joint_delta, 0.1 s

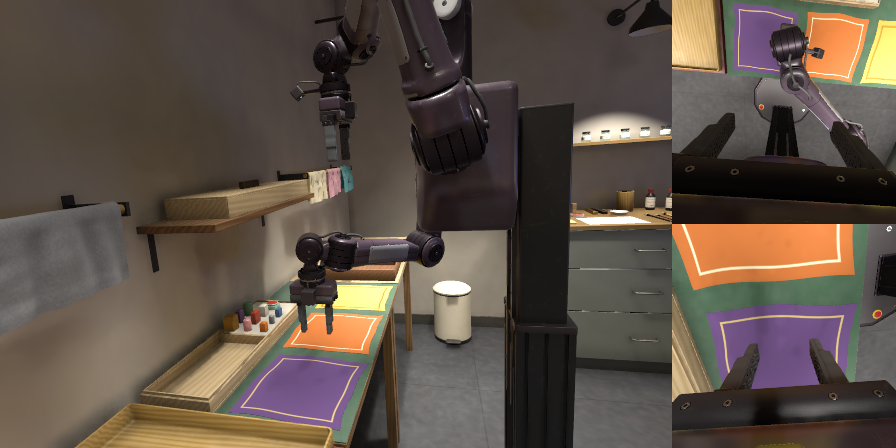R joints 10 0 -47 96 30 -104 -71, 395 28 103, 0 -1 -100, -100 3 0, 57. L joints 165 19 -111 117 -56 64 -165, 303 32 528, 0 -1 -100, 0 -100 1, 110. Torso joints 802. Base. Camera 79 885 519, 27 -95 -17, -96 -26 -7

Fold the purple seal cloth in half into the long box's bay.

R495501510503499502492500 L495485501488502501502500 B498503500
